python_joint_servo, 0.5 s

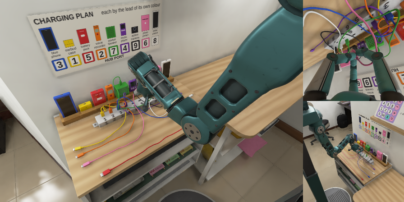R joints -9 9 103 -26 -112 -13, 516 -19 123, 65 -19 -74, 73 41 54, 4, tips 0 -2 146, 13 8 151, -12 7 151. Torso joints 783. Base. Camera 10 283 592, 61 -42 -67, -55 -83 1
arm.servo_j([-0.156, 0.151, 1.806, -0.458, -1.958, -0.229])
arm.gripper.move(0.004)
arm.move_thumb(0.000, -0.002, 0.146)
arm.move_index(0.013, 0.008, 0.151)
arm.move_middle(-0.012, 0.007, 0.151)
torso.move(0.783)
base.move(0.000, 0.000, 0.000)

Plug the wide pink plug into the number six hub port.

arm.servo_j([-0.015, 0.253, 1.639, -0.036, -1.949, -0.039])
arm.gripper.move(0.018)
arm.move_thumb(0.000, 0.011, 0.136)
arm.move_index(-0.018, -0.010, 0.127)
arm.move_middle(0.018, -0.010, 0.127)
